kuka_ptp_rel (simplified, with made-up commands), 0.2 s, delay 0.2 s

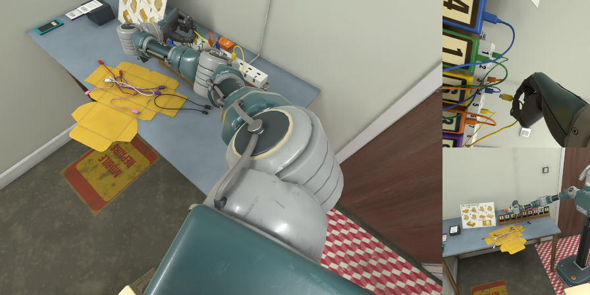R joints 50 44 -39 49 -25 -108 29, 467 -632 1051, -83 -45 -33, 40 -89 22, 0, tips 17 38 106, 19 51 108, 7 45 62, -10 43 56, -22 42 51. Torso joints 791. Base. Head -63 62. Camera 83 -63 1493, 21 -41 -88, -89 -46 0

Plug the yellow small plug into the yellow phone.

PTP_REL {A1 2.15, A2 -3.11, A3 0.94, A4 -7.74, A5 0.52, A6 1.62, A7 1.82}
